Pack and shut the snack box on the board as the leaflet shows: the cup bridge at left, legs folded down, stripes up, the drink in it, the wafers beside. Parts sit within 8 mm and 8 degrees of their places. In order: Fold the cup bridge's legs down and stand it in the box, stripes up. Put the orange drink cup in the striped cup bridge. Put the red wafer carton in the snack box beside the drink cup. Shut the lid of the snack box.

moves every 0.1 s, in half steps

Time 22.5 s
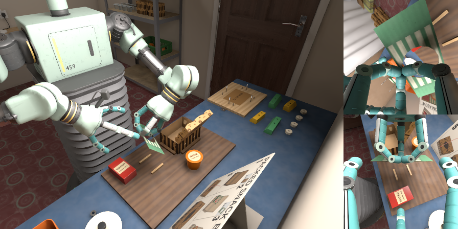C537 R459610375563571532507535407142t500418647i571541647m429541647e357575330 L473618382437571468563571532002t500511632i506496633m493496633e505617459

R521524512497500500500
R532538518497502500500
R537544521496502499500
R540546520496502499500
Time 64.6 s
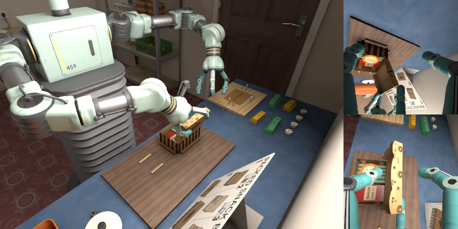C537 R518616400556571543544518412074t500455647i538523646m462523647e419573351 L545618449502587451595513527106t500552647i568461647m454474647e517564544

R442480554497500503500
R439488558497500503500
R436502558497500503500
R437512557
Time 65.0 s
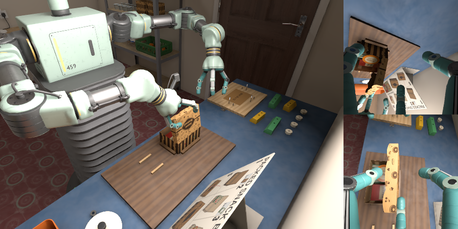C537 R510615408555572541543518412074t500455647i538523646m462523647e416570349 L545618449502587451595513527106t500552647i568461647m454474647e517564544

R438524555497500503500
R442534554
R448546547
R453554541499500502500
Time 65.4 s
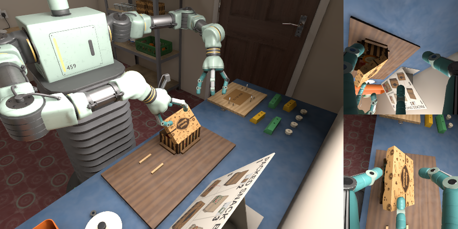C537 R501621416554574540543517411074t500455647i538523646m462523647e415572348 L545618449502587451595513527106t500552647i568461647m454474647e517564543

R461558535
R470556527499500502500
R476550519
R483542514
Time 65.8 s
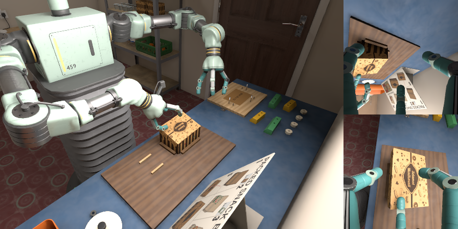C537 R497630420554574540543517411074t500455647i538523646m462523647e414578349 L545618449502587451595513527106t500552647i568461647m454474647e518564543

R488534508
R492526506
R495518503
R496510502
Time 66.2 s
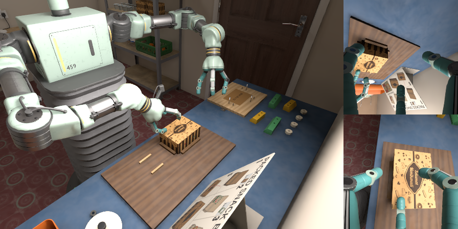C537 R496634421554574540543517411074t500455647i538523646m462523647e413582349 L545618449502587451595513527106t500552647i568461647m454474647e518564543

hold
R497502500m499500500
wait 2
Rm497501500
hold
Rm496501501
hold
Rt500496500i504502500m492504501
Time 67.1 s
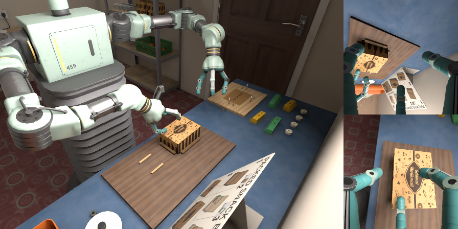C537 R496634421553575540543517411073t500454647i539523646m463522646e414582349 L545618449502587451595513527106t500552647i568461647m454474647e518564543

R496494502t500488500i511506500m483509500
R496488499t500481500i518510500m472515499
R489476494t500479500i519511500m464519496
R480468481m463520494
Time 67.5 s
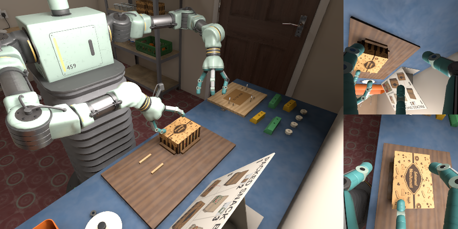C537 R496631421554574540543517411112t500432647i558533647m450529648e414581349 L545618449502587451595513527106t500552647i568461647m454474647e518564543

R464460462m465519492
R446454442m469516490
R431444430m493503497
R419440419m513493504
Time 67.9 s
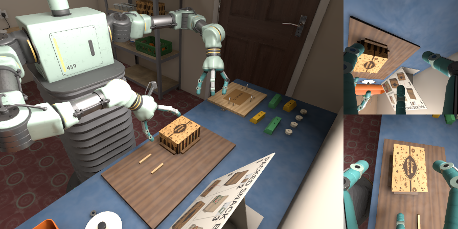C537 R489625412554574540543517411138t500429647i561535647m423544642e406576343 L545618449502587451595513527106t500552647i568461647m454474647e518564543

R413438414m517491506
R411440413m512494504
R415444414
R423450423
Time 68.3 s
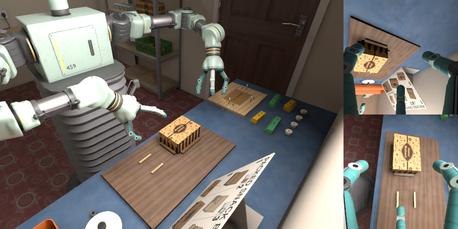C537 R476616399554574540543517411127t500429647i561535647m437536647e390569334 L545617449502587451595513527106t500552647i568461647m454474647e517564544

R439460439 L497498500
R455470457
R472482474
hold
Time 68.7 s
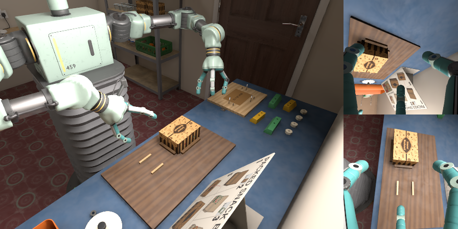C537 R469612392554574540543517411126t500429647i561535647m438536647e378565331 L545618449502587451595513527106t500552647i568461647m454474647e517564544

hold
hold
hold
hold
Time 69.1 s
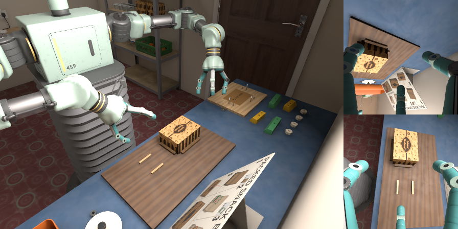C537 R469612392554574540543517411126t500429647i561535647m438536647e377565331 L545618449502587451595513527106t500552647i568461647m454474647e517564544

hold
hold
hold
hold
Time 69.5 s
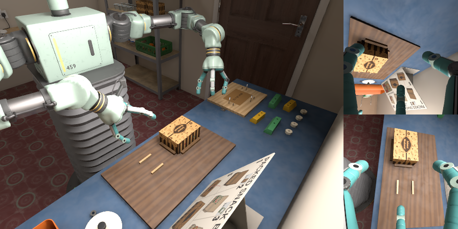C537 R469612392554574540543517411126t500429647i561535647m438536647e377565331 L545618449502587451595513527106t500552647i568461647m454474647e517564544

done
